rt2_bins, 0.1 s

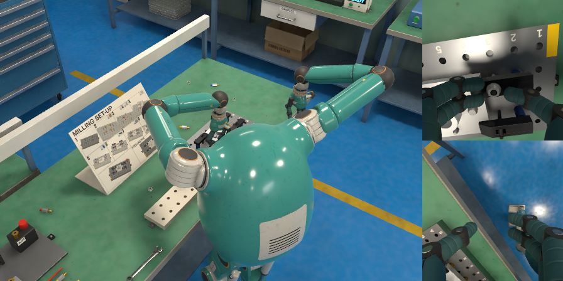R 281 -399 159, 1 1 -100, -100 0 -1, 42, tips 0 -30 146, 12 28 146, -12 29 147. L 383 -78 73, 0 0 -100, -29 96 0, 23, tips 0 22 130, 12 -18 130, -12 -18 130. Base. Camera -839 592 1311, 67 -35 -66, -45 -89 1

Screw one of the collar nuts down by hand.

0 128 128 128 128 128 128 171 128 128 128 128 128 128 128 128 128 128 128 128 128 128 148 211 128 128 128 128 128 128 128 128 128 128 128 128
